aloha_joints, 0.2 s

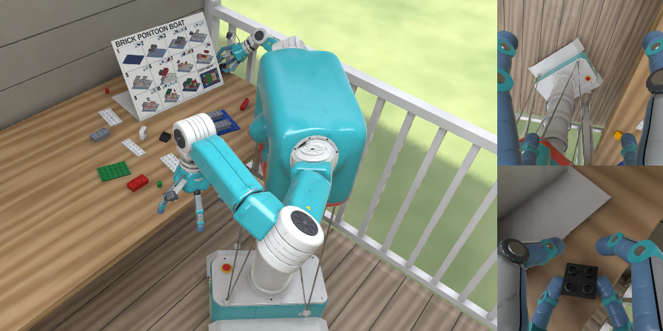R joints -33 34 56 97 -96 65 -93, 203 -706 47, 76 -7 -65, -52 -67 -54, 43, tips 0 -28 123, 28 0 123, 0 28 123, -29 0 123. L joints 87 92 -57 127 -64 99 72, 332 329 302, 0 0 -100, 97 24 0, 126, tips 0 73 123, 73 0 123, 0 -73 123, -73 0 123. Torso joints 392. Base. Camera 350 1073 1134, -13 -72 -68, -99 9 10
[1.523, 1.606, -0.996, 2.208, -1.114, 1.721, 1.261, 1.00, 0.000, 0.073, 0.123, 0.073, 0.000, 0.123, 0.000, -0.073, 0.123, -0.073, 0.000, 0.123, -0.574, 0.590, 0.983, 1.686, -1.677, 1.129, -1.617, 0.34, 0.000, -0.028, 0.123, 0.028, 0.000, 0.123, 0.000, 0.028, 0.123, -0.029, 0.000, 0.123, 0.392, 0.000, 0.000, 0.000]

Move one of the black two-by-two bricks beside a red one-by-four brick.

[1.523, 1.606, -0.995, 2.209, -1.114, 1.720, 1.261, 1.00, 0.000, 0.073, 0.123, 0.073, 0.000, 0.123, 0.000, -0.073, 0.123, -0.073, 0.000, 0.123, -0.652, 0.517, 1.007, 1.777, -1.625, 1.153, -1.669, 0.22, 0.000, -0.027, 0.123, 0.028, 0.000, 0.124, 0.000, 0.016, 0.120, -0.017, 0.000, 0.120, 0.392, 0.000, 0.000, -0.001]
